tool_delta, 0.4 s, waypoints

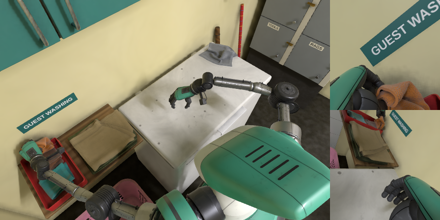R 42 906 638, -8 100 1, -99 -8 7, 49, tips 15 15 124, 21 79 125, 4 79 125, -13 80 121, -28 81 109. L -688 953 447, -43 78 46, 58 62 -53, 0, tips 9 -44 121, 17 -61 125, 6 -45 63, -10 -43 56, -22 -42 51. Base. Camera 1906, -3 83 56, 100 4 0

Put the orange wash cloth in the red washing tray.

R500500500500500500499t500501500i500500500m500500500r500500500l500500500 L499519495497500500500t512469481i507539477m500500500r500500500l500500500 B500500500
